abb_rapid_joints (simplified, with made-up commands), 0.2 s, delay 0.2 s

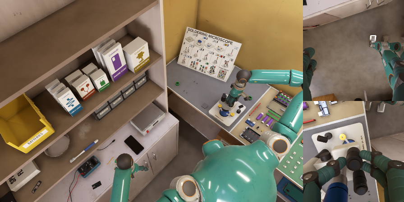R joints 131 89 -117 121 -66 75 128, 367 -291 209, -1 3 -100, -16 99 4, 21, tips 0 -20 145, 12 18 146, -12 19 147. L joints 115 130 -97 137 -73 92 -61, 223 421 204, 0 0 -100, 0 -100 0, 126, tips 0 75 145, 12 -74 147, -12 -74 147. Torso joints 480. Base. Camera -119 358 1350, 53 -15 -84, -41 -91 -9
T_ROB_R: MoveAbsJ [131.4,88.9,-117.2,120.9,-65.9,75.1,128.0], v10, fine, tool0;
T_ROB_R: g_MoveTo 21.4;
T_ROB_R: Set_thumb [0.0,-20.2,145.1];
T_ROB_R: Set_index [11.5,18.1,146.3];
T_ROB_R: Set_middle [-11.5,18.6,146.9];
T_ROB_L: MoveAbsJ [114.8,130.1,-97.1,137.4,-73.1,92.1,-60.7], v10, fine, tool0;
T_ROB_L: g_MoveTo 126.1;
T_ROB_L: Set_thumb [0.0,75.1,145.5];
T_ROB_L: Set_index [11.5,-74.0,146.6];
T_ROB_L: Set_middle [-11.5,-74.0,146.6];
Set_torso [480.4];
Set_base [0.0,0.0,0.0];

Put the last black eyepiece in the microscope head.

T_ROB_R: MoveAbsJ [132.2,89.2,-116.5,120.4,-65.0,76.6,127.7], v50, fine, tool0;
T_ROB_R: g_MoveTo 28.7;
T_ROB_R: Set_thumb [0.0,-23.2,145.1];
T_ROB_R: Set_index [11.5,22.1,146.3];
T_ROB_R: Set_middle [-11.5,22.6,146.9];
T_ROB_L: MoveAbsJ [114.9,130.2,-97.1,137.5,-73.1,92.1,-60.8], v10, fine, tool0;
Set_base [0.1,0.0,0.0];
